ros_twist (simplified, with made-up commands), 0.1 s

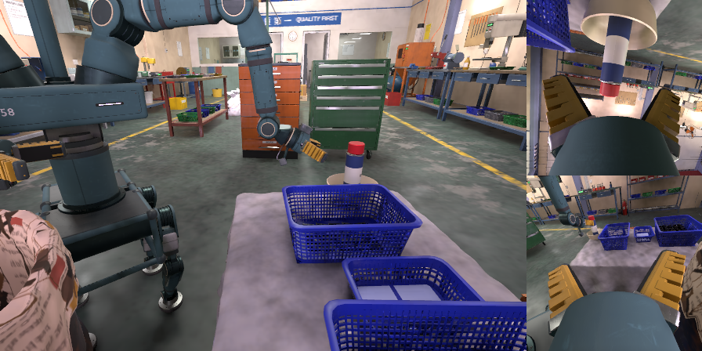R 400 -57 284, 44 89 -7, 90 -44 1, 87. L 477 631 176, 58 68 -45, -77 64 -2, 87. Camera 1016 -16 434, -74 56 -38, 61 80 -1

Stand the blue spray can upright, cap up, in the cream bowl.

finished: true
